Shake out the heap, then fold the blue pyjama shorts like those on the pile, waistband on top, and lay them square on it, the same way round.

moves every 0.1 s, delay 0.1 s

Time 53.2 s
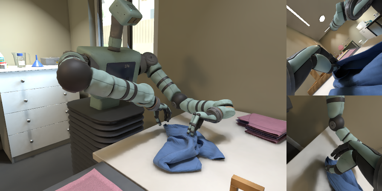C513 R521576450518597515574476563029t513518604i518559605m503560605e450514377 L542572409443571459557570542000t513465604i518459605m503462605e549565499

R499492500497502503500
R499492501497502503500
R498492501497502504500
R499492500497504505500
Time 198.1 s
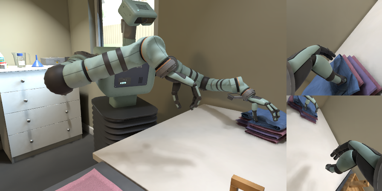C513 R530539388509600498597491477024t513521604i518558605m503558605e433520393 L633571441521593469450538578064t512500604i517423605m503423605e598549546

L493501500t505505500
hold
hold
hold
Lt506506500
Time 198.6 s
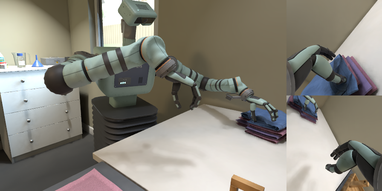C513 R530539388509600498597491477024t513521604i518558605m503558605e433520393 L631571441521593469450537578063t511499604i517423605m503423605e598549546

L498496501
L498489501t507506500
L498483500t505504499
L499479500t502502499
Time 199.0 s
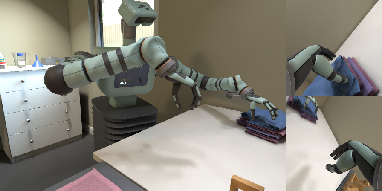C513 R530539388509600498597491477024t513521604i518558605m503558605e433520393 L631568441521593469450537578068t517503605i517423605m503423605e598548546

L499478501500498500500t497497500
L498479503501495501500t495495501
L497479505503493503500
L496479508504492503500t497497500
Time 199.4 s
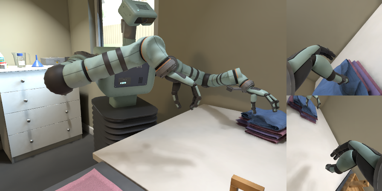C513 R530539388509600498597491477024t513521604i518558605m503558605e433520393 L631560442521593471445536576065t514501605i517423605m503423605e600544545

L495479511503491503500
L495479514503491503500
L494480516504491503500
L494481517505490504500
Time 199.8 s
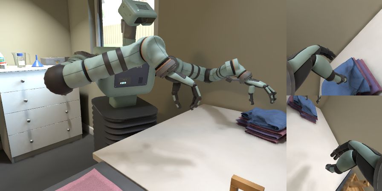C513 R530539388509600498597491477024t513521604i518558605m503558605e433520393 L629551448520596479434529569063t513499604i517423605m503423605e603536546

L495483518504489504500
L495484517504490504500
L496485515503490504500
L496485515502489504500
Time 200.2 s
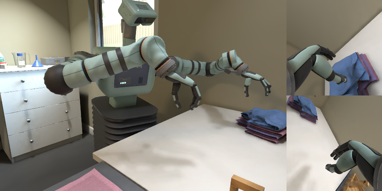C513 R530539388509600498597491477024t513521604i518558605m503558605e433520393 L627544455516598487422521559063t513499604i517423605m503423605e604526548

L497486515502489504500
L497487515503489504500
L498488515502489504500
L498488514502490504500
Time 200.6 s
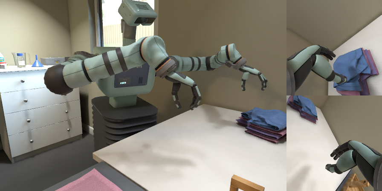C513 R530539388509600498597491477024t513521604i518558605m503558605e433520393 L626539462512599492412514545063t513499604i517423605m503423605e604517549

L498489514502490504500
L498490514502490503500
L499491513502491503500
L499492512502492503500
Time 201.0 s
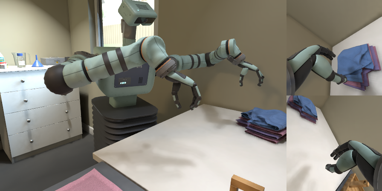C513 R530539388509600498597491477024t513521604i518558605m503558605e433520393 L626535468507600496405508531063t513499604i517423605m503423605e604511550

L499494512501492503500
L499495511501493503500
L499495510501494502500
L499496509501494502500
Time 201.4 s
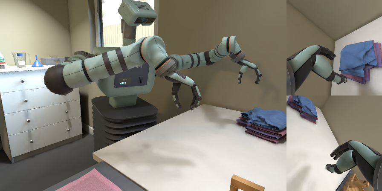C513 R530539388509600498597491477024t513521604i518558605m503558605e433520393 L626533472502600498402502520063t513499604i517423605m503423605e603508551

L498497506501495502500
L498497503
hold
hold
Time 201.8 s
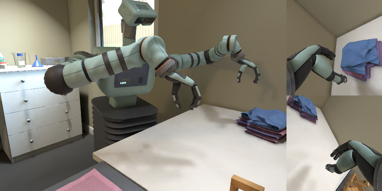C513 R530539388509600498597491477024t513521604i518558605m503558605e433520393 L626533474500600499401500515063t513499604i517423605m503423605e603507552

hold
hold
hold
hold
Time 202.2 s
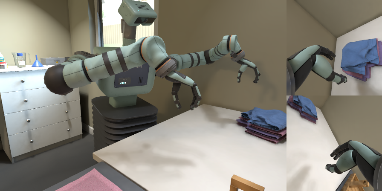C513 R530539388509600498597491477024t513521604i518558605m503558605e433520393 L626533474500600499401500515063t513499604i517423605m503423605e603507552

hold
hold
hold
hold
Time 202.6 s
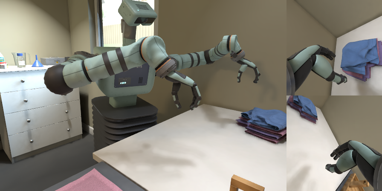C513 R530539388509600498597491477024t513521604i518558605m503558605e433520393 L626533474500600499401500515063t513499604i517423605m503423605e603507552

done
